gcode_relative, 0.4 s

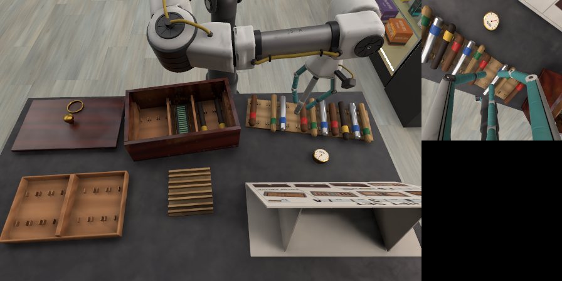R 503 -64 951, -5 -5 -100, -59 -80 7, 31, tips 0 -22 199, 19 11 199, -19 11 199. Base. Camera 775 -543 1541, -45 27 -85, 54 84 -2

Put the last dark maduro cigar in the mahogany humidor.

G91 G1 X49.4 Y75.6 Z-20.8 A1.9 B-1.5 C-3.1 S30.6
M100 (middle) -0.5 1.4 0.2
